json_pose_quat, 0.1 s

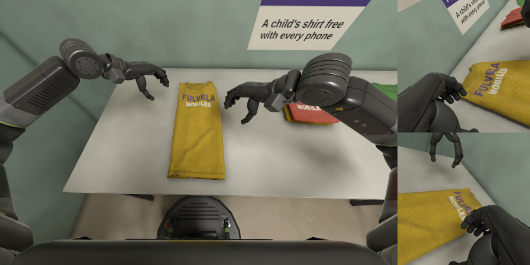R 426 -122 118, 0 16 -99, 80 59 10, 60, tips 15 9 124, 21 84 125, 4 84 125, -13 85 122, -28 87 109. L 535 151 117, 8 -24 -97, -74 63 -22, 60, tips 15 -9 124, 21 -84 125, 4 -84 125, -12 -85 122, -28 -87 109. Base. Head 0 50. Camera 142 0 459, 52 0 -85, 0 -100 0
{"right": {"position": [0.426, -0.122, 0.118], "rotation": [0.037, -0.448, -0.890, -0.074], "gripper": 0.060, "thumb": [0.015, 0.009, 0.124], "index": [0.021, 0.084, 0.125], "middle": [0.004, 0.084, 0.125], "ring": [-0.013, 0.085, 0.122], "little": [-0.028, 0.087, 0.109]}, "left": {"position": [0.535, 0.151, 0.117], "rotation": [0.014, 0.409, -0.903, 0.126], "gripper": 0.060, "thumb": [0.015, -0.009, 0.124], "index": [0.021, -0.084, 0.125], "middle": [0.004, -0.084, 0.125], "ring": [-0.012, -0.085, 0.122], "little": [-0.028, -0.087, 0.109]}, "base": [0.000, 0.000, 0.000], "head": [0.002, 0.872]}

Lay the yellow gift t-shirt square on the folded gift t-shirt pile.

{"right": {"position": [0.431, -0.130, 0.118], "rotation": [0.039, -0.462, -0.883, -0.076], "little": [-0.028, 0.086, 0.109]}, "left": {"position": [0.529, 0.152, 0.118], "rotation": [0.021, 0.422, -0.898, 0.123]}, "head": [0.005, 0.872]}
